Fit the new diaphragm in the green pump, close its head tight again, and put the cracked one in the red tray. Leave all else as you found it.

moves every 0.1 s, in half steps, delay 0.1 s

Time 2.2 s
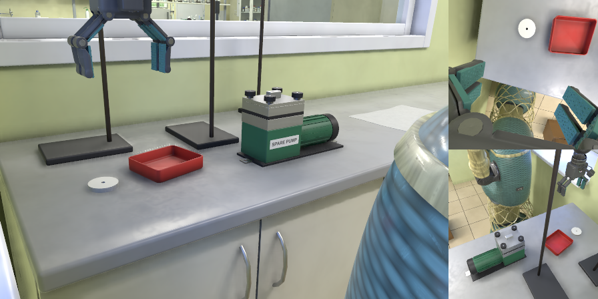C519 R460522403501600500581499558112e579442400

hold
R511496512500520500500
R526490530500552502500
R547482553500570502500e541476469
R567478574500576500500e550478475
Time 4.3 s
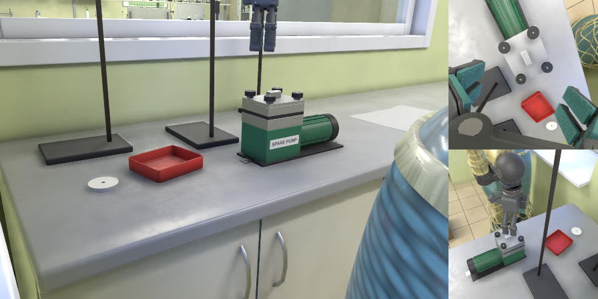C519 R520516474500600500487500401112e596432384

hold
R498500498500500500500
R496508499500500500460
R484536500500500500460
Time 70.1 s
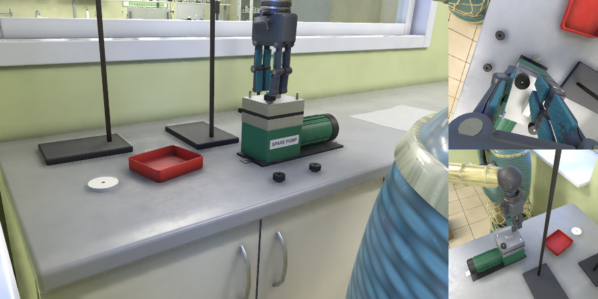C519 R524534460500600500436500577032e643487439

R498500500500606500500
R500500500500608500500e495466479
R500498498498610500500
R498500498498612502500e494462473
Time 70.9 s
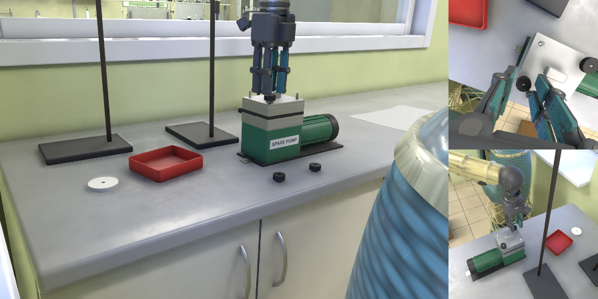C519 R524534460500600500581500558032e641470428

R498498498500612500500
R498500500500614500500e478450457
R500498500500614500500
R500500500500616500500e471448449
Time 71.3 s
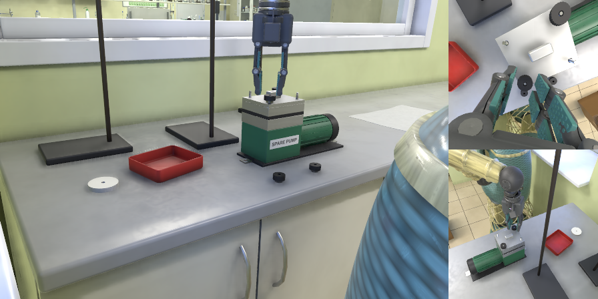C519 R524534460500600500597500477032e636460420

R498498498500616500500
R498500498500616500500e460444440
R500506498500608500500
R500520498500592500500e458460456
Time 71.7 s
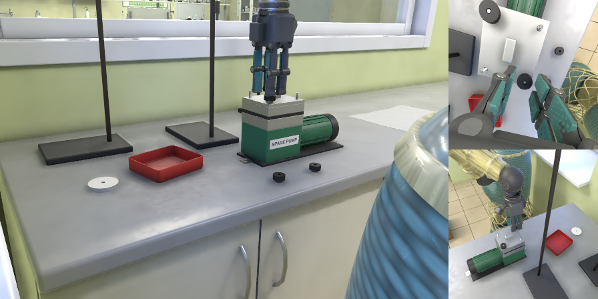C519 R524534460500600500546500411032e628448408

R500524500500564500468
R500516502500530500500
hold
hold
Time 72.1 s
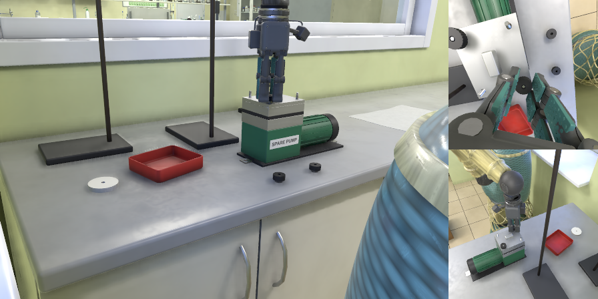C519 R524538460500600500508500400022e621442401

R498500500500476500500
R498500500502430500500e537534541
R498500500500394502500
R498500500500382502500e553562566
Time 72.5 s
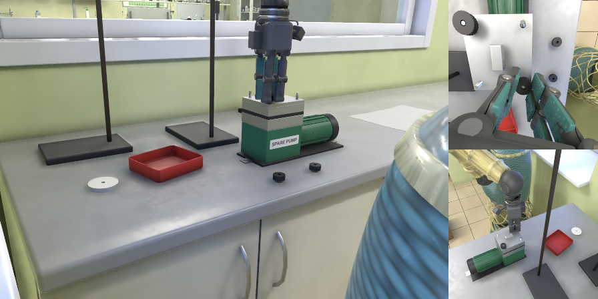C519 R524538460501600500540500408021e625445404

R496500501500380502500e549566567
R496500501500378502500e542564562
R496498501500378502500e536562558
R496498501502382502500
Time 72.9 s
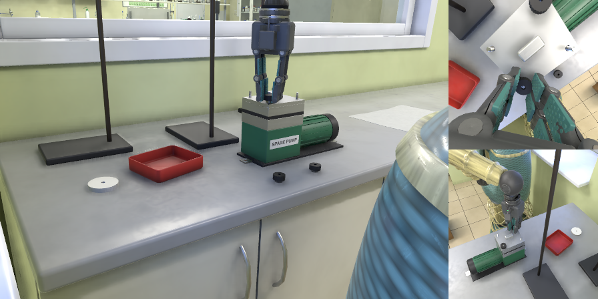C519 R524538460501600500596499473021e634457417

R496498501502382502500e526558546
R496498501502384502500
R496498501500386502500e519552541
R496498501500386502500
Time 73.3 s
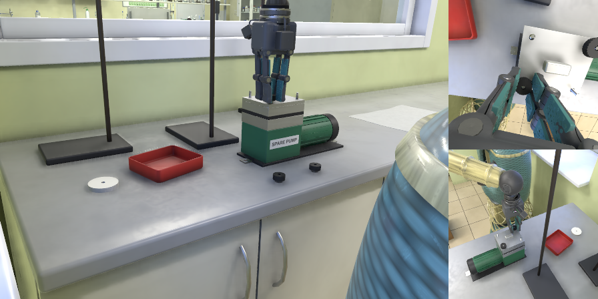C519 R525538460501600500583499556021e640468427

R496498501502388502500e511548534
R496498501502390502500
R496498501502390502500e508544527
R496498501502390502500
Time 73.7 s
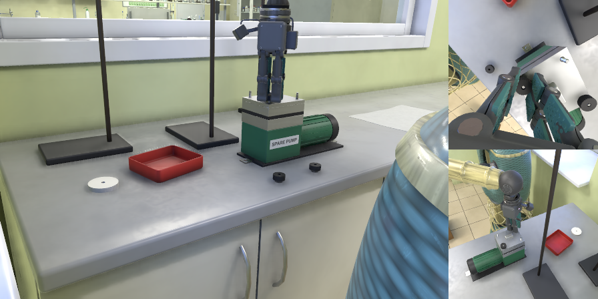C519 R525538460501600500516500599021e642478434

R496498501502388502500e505540525
R496498501502388500500
R496498501502390500500e503536523
R496498499502390502500
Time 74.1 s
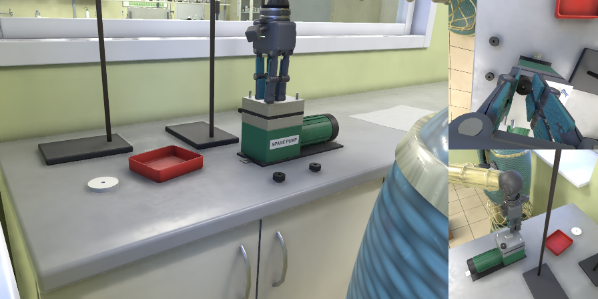C519 R525538460501600500439501579021e643485438

R496498499500388502500e503534519
R496498499502390500500
R496498499502390500500e502532516
R498498500500396500511
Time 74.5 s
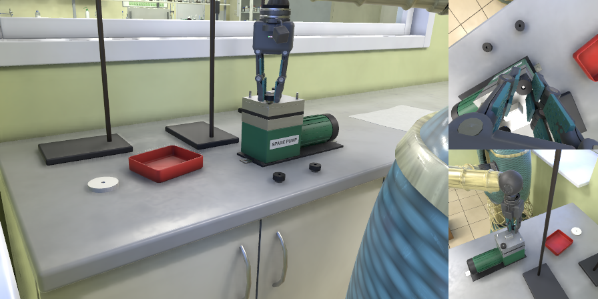C519 R524538460501600500401501511021e643492442

R498498500500432500500
hold
R500498498500494502500
R500496500500502502500
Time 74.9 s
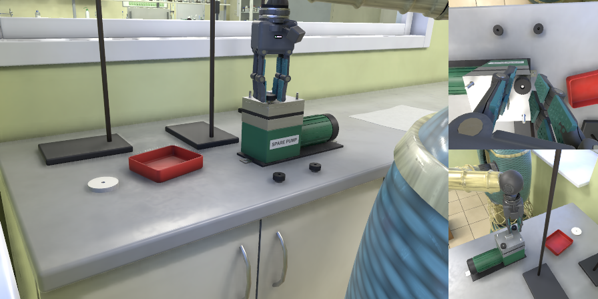C519 R524538460500600500404500471032e643495444

R500484500500528500500
R498472500500558500500e497480492
R498476498500582500500e498476488
R500490500500598500500e500474486
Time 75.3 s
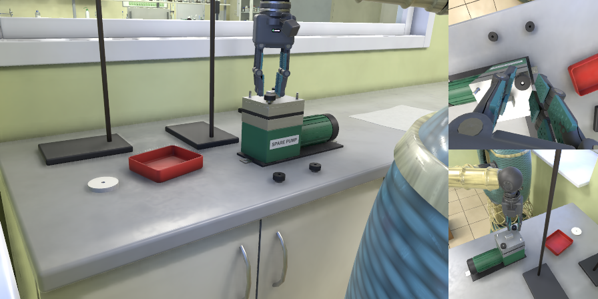C519 R524534460500600500400500500032e643493443

R500500500498604500500e500472484
R498500500500606502500
R498498498500606500500e499470482
R498498498500606500500
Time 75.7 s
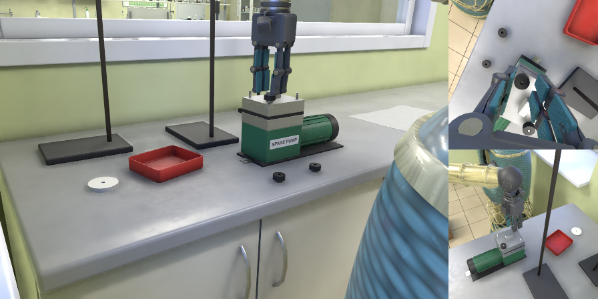C519 R524534460500600500428500570032e643487440

R498500500500608500500
R498500498498608502500e497466477
R500498498500610502500
R500500500500612500500e495464475
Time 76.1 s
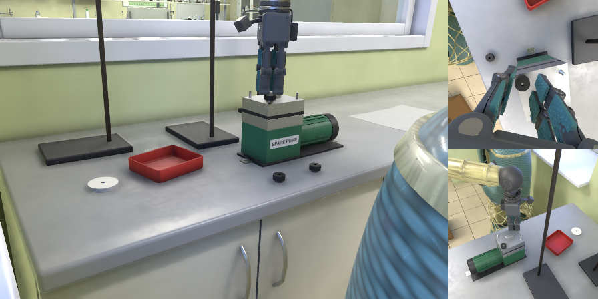C519 R524534460500600500501500600032e642480435

R498498498498610500500
R498498498498610500500e490460472
R500498500500612500500
R500500500500612500500e487456464
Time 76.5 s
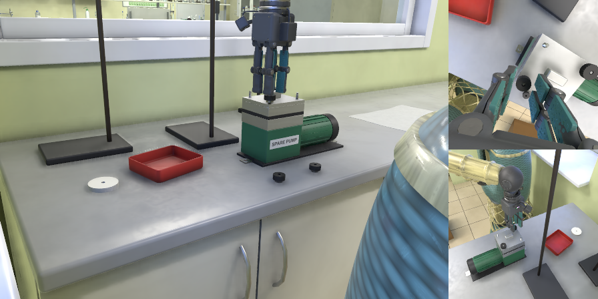C519 R524533460500600500575500566032e641471429

R498500498500610500500
R498500500500612500500e481452459
R498498498500614500500
R498498498500616500500e473446450
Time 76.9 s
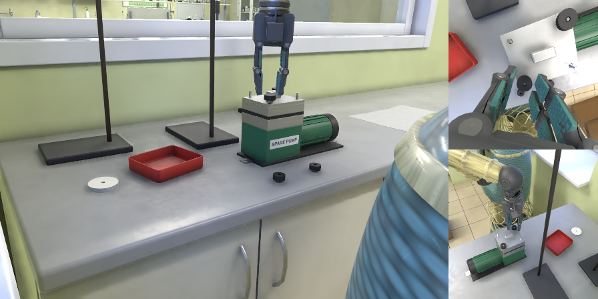C519 R524534460500600500599500488032e637461421

R500498498500616500500
R500500500500618500500e462444442
R500500500500614500500
R498514500500600500500e455456449
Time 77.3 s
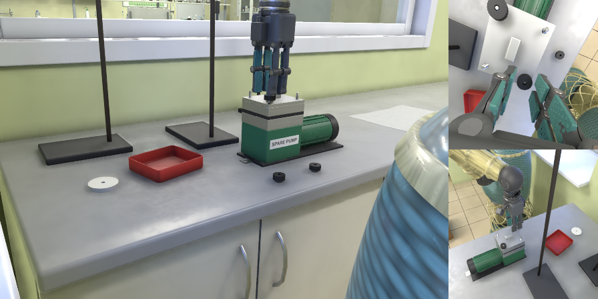C519 R524534460500600500554500416032e630449409

R498526498500580500468e459468462
R500522500500548500500
hold
R500500500
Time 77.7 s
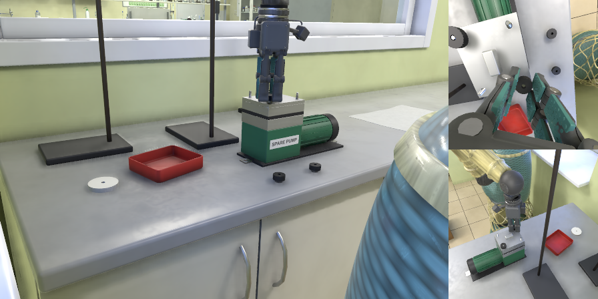C519 R524537460500600500508500400023e621442400

hold
hold
R500500500500450500500e528524530
R498500500500400500500e552548560
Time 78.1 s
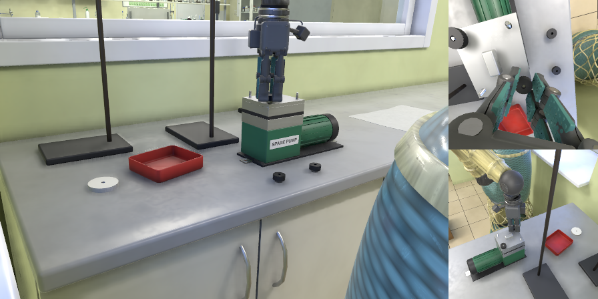C519 R524537460500600500513500401022e621441400

R498500500500382502500e557560568
R498500502500380502500e553562568
R498500502500380502500e546564563
R496500501500378502500e538562558
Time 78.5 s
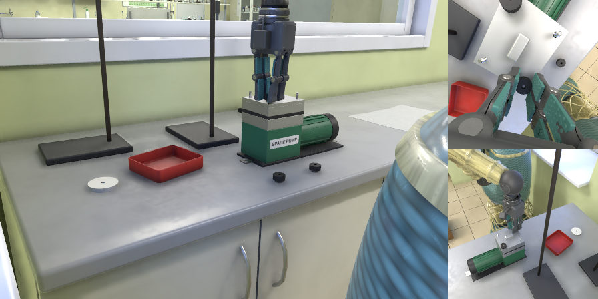C519 R524537460501600500584499445021e631452413

R496500501500382502500e533560553
R495498503502382502500e527558550
R495498503502386502500
R495498503502384502500e519554541
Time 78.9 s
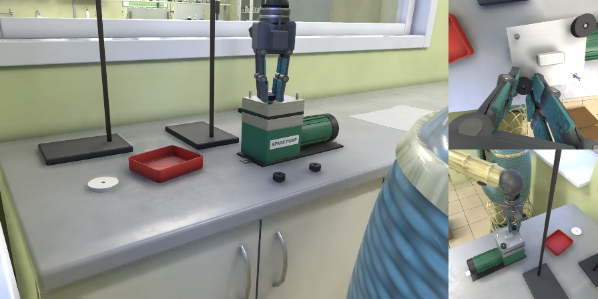C519 R525537460501600500596499529021e638465424

R494498503502386502500
R494498503502388502500e513548534
R494498501502388502500
R494498501502390502500e510544530
